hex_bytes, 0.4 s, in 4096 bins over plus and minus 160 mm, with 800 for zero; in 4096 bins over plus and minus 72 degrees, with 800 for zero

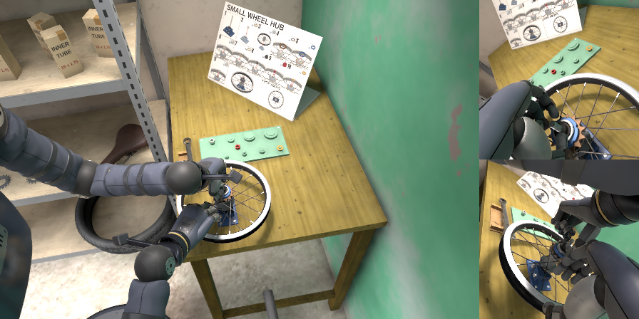R -149 782 434, 13 94 32, 36 -34 87, 40, tips 15 20 124, 21 75 125, 4 74 126, -12 75 122, -27 77 109. L -96 785 546, 15 99 0, -13 2 -99, 11, tips 17 -28 106, 18 -66 108, 6 -43 74, -10 -40 66, -21 -39 60. Base. Camera 897, -5 77 63, 100 6 0

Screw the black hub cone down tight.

8008008008008008009478008008008008008008008008008008008008008008007F880981A8288016E8E17800800800800800800800800800800800800800800800800800800
